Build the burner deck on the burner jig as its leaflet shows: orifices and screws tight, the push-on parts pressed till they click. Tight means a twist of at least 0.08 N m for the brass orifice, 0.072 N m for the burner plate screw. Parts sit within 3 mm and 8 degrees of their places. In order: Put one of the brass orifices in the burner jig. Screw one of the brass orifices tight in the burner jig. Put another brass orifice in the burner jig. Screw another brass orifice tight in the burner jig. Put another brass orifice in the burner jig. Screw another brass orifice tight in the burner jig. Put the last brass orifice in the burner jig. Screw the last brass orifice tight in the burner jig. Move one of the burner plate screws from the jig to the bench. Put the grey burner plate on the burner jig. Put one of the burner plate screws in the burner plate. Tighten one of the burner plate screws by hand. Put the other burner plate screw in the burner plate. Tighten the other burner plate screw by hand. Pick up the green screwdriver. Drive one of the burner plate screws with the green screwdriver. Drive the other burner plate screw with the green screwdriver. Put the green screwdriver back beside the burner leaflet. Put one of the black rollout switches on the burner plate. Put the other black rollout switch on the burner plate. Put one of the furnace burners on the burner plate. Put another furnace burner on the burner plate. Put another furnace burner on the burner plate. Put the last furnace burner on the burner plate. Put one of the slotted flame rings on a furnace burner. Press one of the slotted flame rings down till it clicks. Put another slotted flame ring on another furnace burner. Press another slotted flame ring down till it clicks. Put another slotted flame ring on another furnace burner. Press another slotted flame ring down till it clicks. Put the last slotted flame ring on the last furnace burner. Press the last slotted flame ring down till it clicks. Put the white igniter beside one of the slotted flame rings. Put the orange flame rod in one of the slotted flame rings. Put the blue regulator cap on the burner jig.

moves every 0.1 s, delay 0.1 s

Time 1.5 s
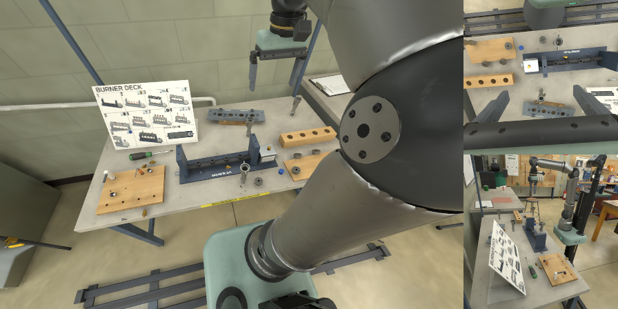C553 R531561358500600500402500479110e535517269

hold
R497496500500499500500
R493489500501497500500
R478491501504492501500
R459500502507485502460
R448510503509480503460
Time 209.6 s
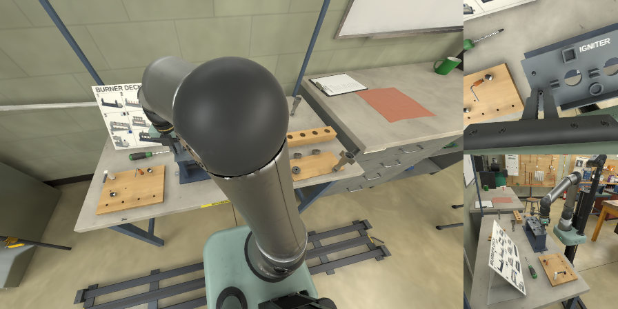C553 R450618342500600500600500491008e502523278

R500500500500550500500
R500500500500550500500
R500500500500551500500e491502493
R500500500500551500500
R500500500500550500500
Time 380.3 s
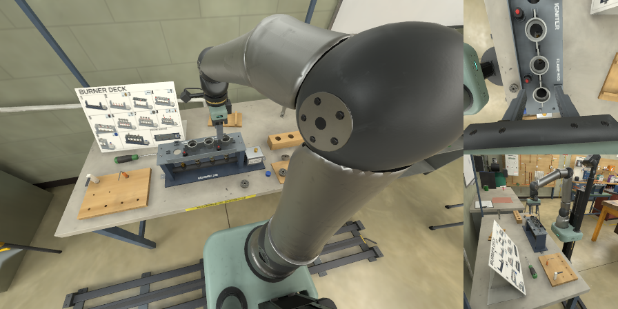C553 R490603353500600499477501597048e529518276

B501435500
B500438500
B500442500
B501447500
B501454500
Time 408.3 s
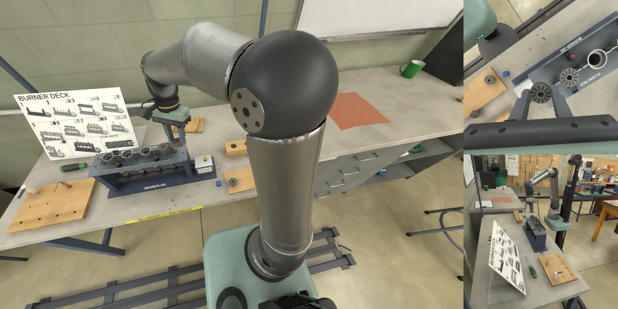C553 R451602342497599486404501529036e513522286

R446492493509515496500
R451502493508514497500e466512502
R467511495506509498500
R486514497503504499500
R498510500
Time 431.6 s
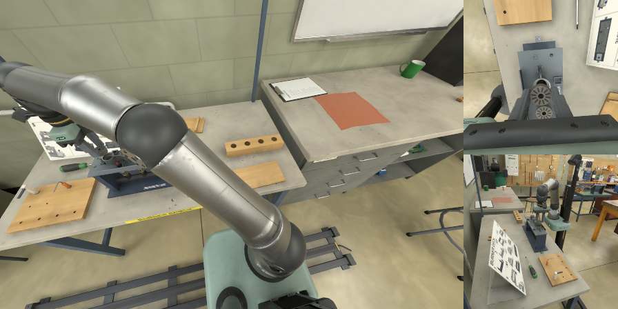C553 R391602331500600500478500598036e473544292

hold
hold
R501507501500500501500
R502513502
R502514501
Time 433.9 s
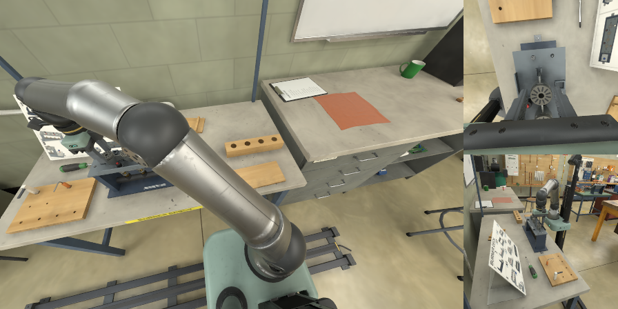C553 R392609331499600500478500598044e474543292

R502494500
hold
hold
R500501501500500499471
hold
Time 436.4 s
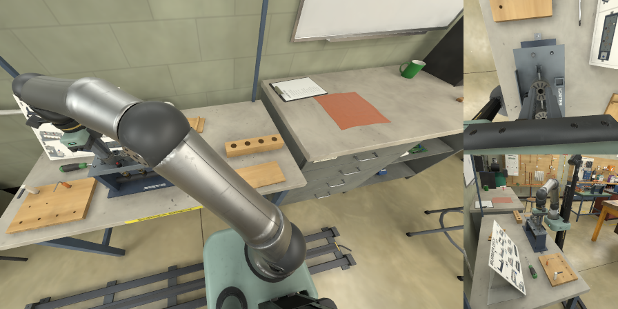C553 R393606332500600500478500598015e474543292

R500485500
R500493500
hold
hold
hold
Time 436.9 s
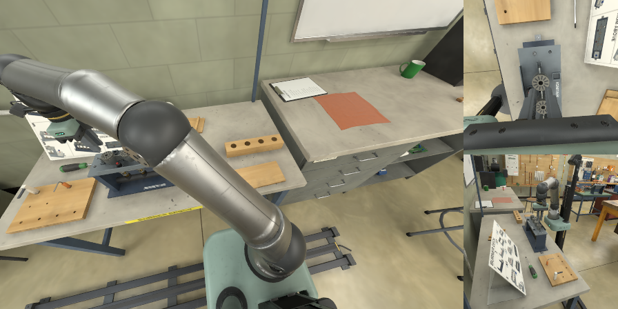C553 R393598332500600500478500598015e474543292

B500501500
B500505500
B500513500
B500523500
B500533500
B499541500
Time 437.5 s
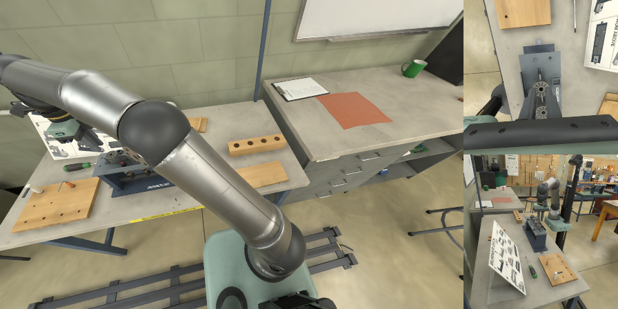C553 R393598332500600500478500598015e474543292

B499547500
B500553500
B500559500
B500563500
B499565501
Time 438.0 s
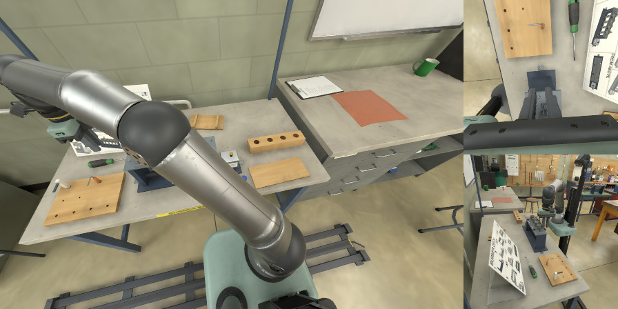C553 R393598332500600500478500598015e474543292

B499567501
B500567500
B500566500
B500563500
B499559500
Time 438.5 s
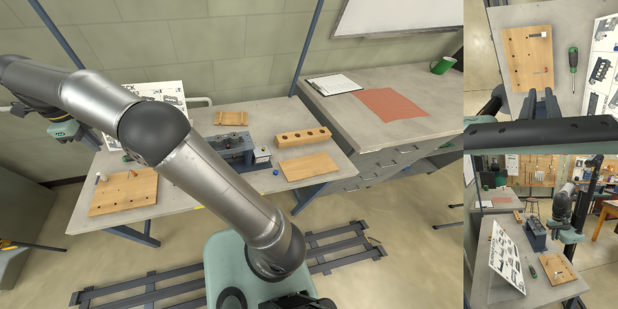C553 R393599332500600500478500598015e474543292

B499555500
B500549500
B500541500
B500533500
B500525500
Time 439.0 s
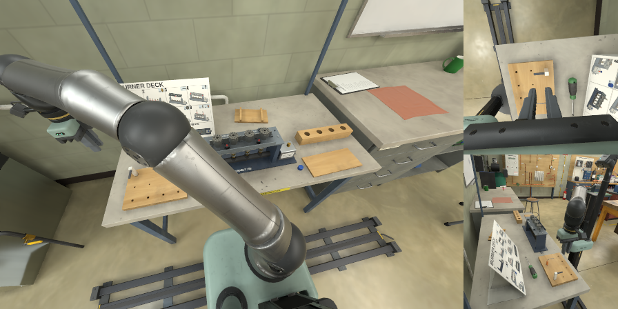C553 R393599332500600500478500598015e474543292

B500516500
hold
hold
hold
hold
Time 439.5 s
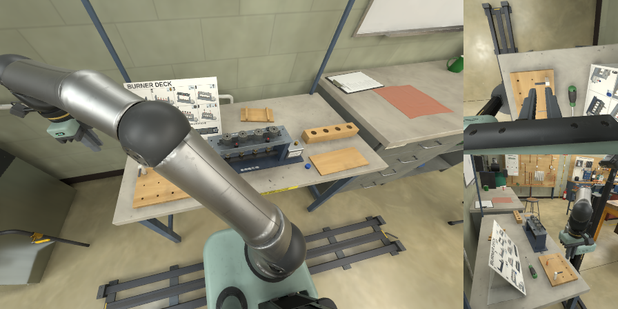C553 R393598332500600500478500598015e474543292

hold
hold
R500492500500499500500
R501484501500495500500
R504484502500486500500
R506488504500478500509
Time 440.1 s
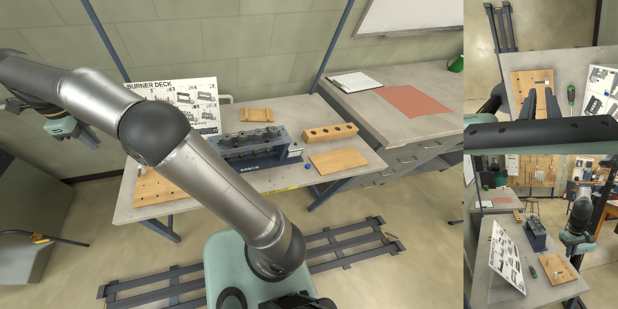C553 R393595332500600500475500597015e474543292

R507497505500473500500
R507507505500471500500
R507514505500470500500
R508517505500470500500
R507521504500470500500
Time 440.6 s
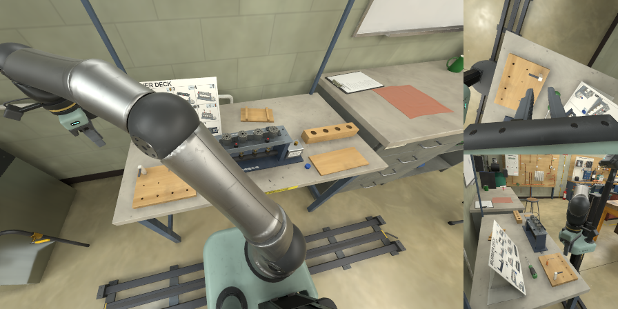C553 R397595334500600500431500572024e478541295

R507524505500471500500
R507527505500471500500
R507530505500470500500
R507535504500470500500
R508540504500471500500
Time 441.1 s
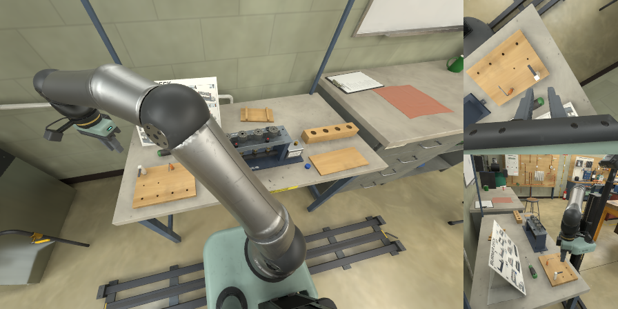C553 R401609337500600500403500522024e482539298

R507545504500474500500
R505546504500479500500
R503536502500487500500
R502522501500495500500
R501511500
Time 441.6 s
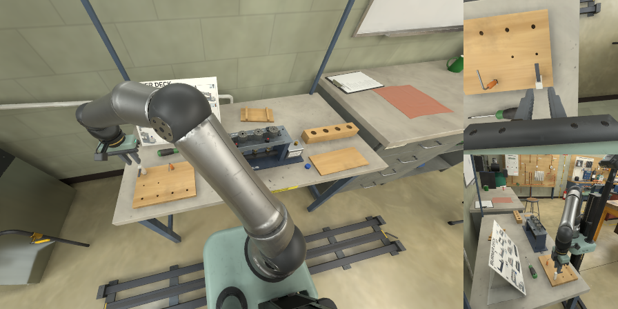C553 R404632339500600500402500479024e481542303

R500503501500500500500
R500499500
hold
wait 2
R501500500
hold
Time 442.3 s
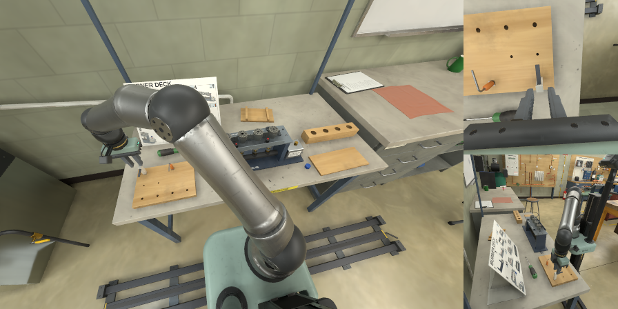C553 R404635339500600500402500478024e481543304

hold
hold
R500506500
R501514500
R501522501
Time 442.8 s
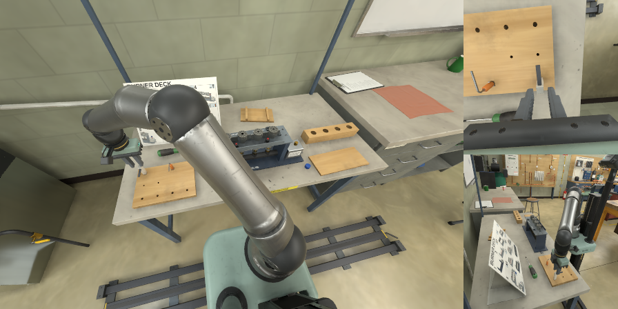C553 R404637339500600500402500478024e480543304

R501526501500500501500
R500522501
R500514500
hold
R500502500
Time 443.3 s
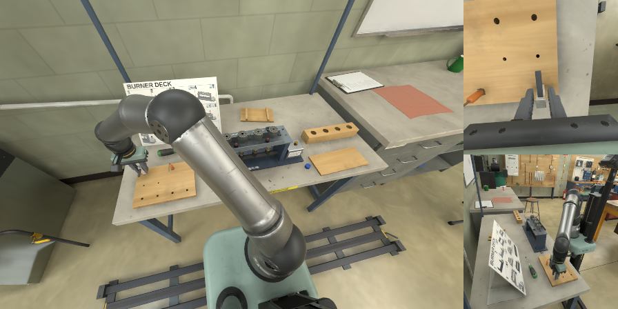C553 R405648339500600500402500478024e478546306

hold
R500500500500500500476
hold
hold
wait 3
R500491500
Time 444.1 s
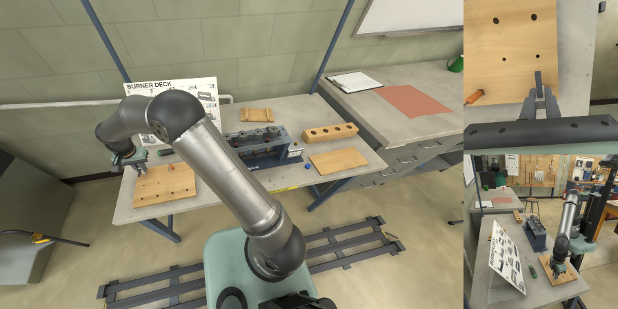C553 R405648339499600500402499478013e478547306

R502480501
R510466503
R520457505
R532456508
R541460512
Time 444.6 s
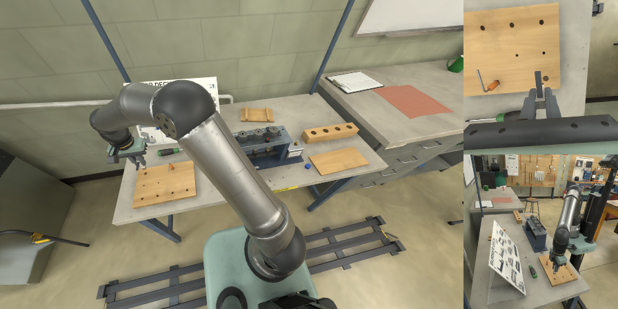C553 R409634340499600500402499478013e485540303

R547463513
R550466513
R552469514500500499500
R553472514
R554474515
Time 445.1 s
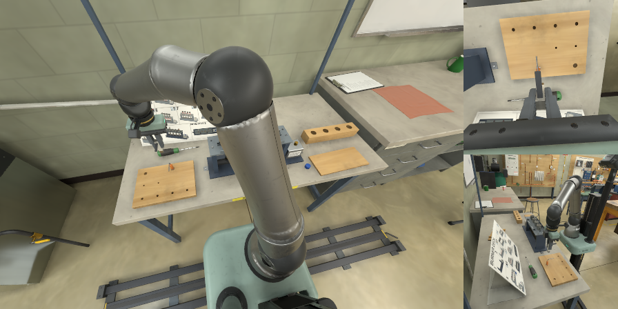C553 R435614348499600500402499478013e505527296

R555476515
R556479515
R557481515
R557485516
R558489516
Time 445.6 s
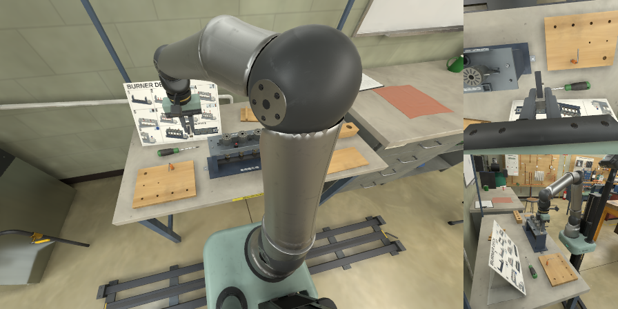C553 R466601356499600500402499478013e520520287

R556498515499500499500
R550507513
R533515509
R516516504
R505511502
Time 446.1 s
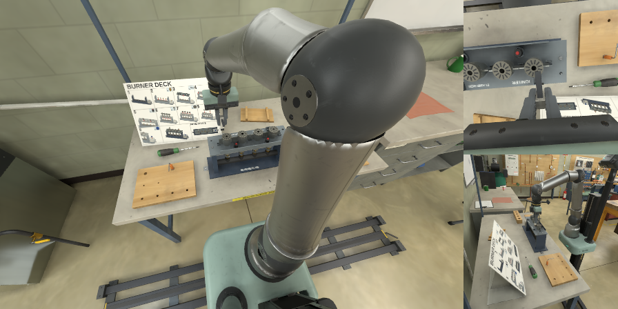C553 R493602364500600499402499478013e527519284

hold
hold
hold
R499505500
R499511501500501500500
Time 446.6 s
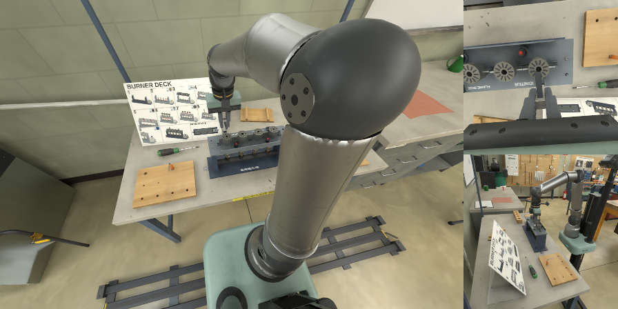C553 R495605364500600500402500478013e527519284

R499512501
R499510500
R500508500
R500506500
R499505500
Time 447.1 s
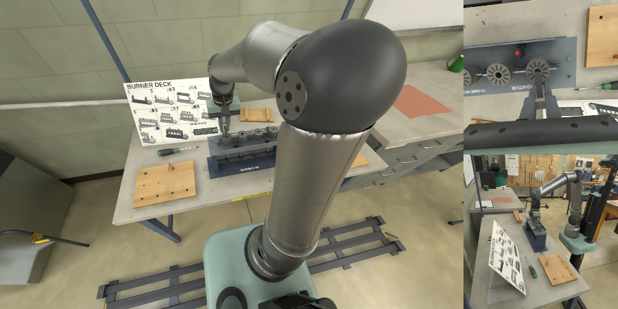C553 R495610365500600499402500479013e526520286

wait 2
R499503500
R499505500
R499508500
R499511500
hold
R499510500
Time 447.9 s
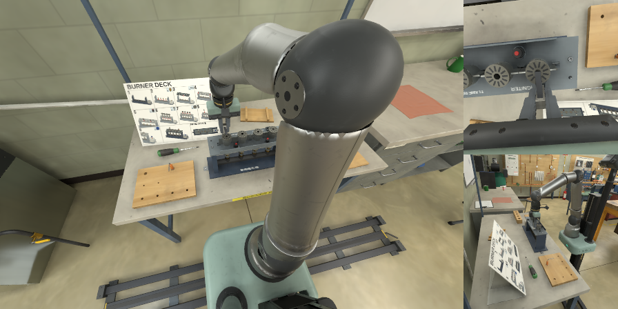C553 R494611365500600500402500479013e526520287

hold
hold
R499507500
R499504500
R499501500
R499498500
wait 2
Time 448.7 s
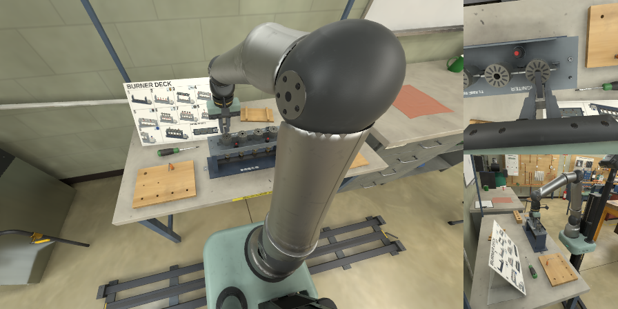C553 R495611364500600500402500479013e526520286

R499498500500500500510
hold
hold
hold
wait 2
R500492500
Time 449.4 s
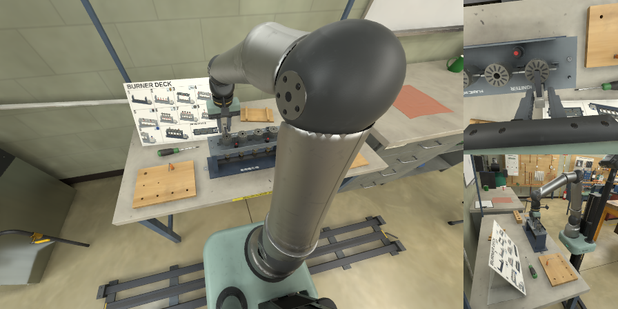C553 R494611365500600500402500479023e526520286

R500481500
R499468500
R496457499
R485455495
R472461491
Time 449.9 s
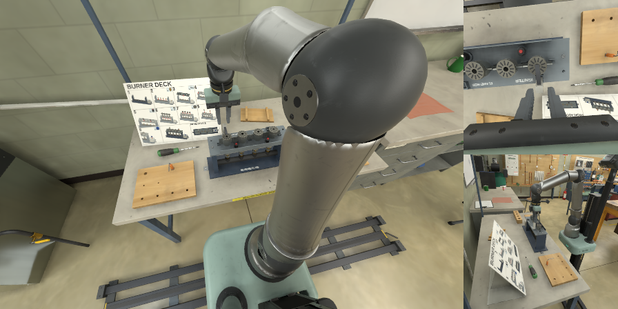C553 R494597364500600500402500479023e527519283

R459482487
R451504485
R449519485499501500500
R451527485
R454533486
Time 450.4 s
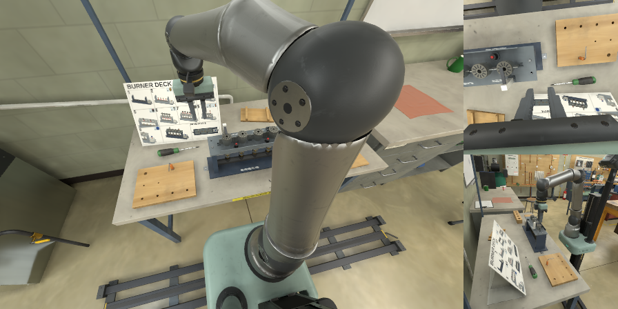C553 R471591357501600499402500480023e523520284

R457536486
R460539487500501501500
R462541488
R464543489
R467545489
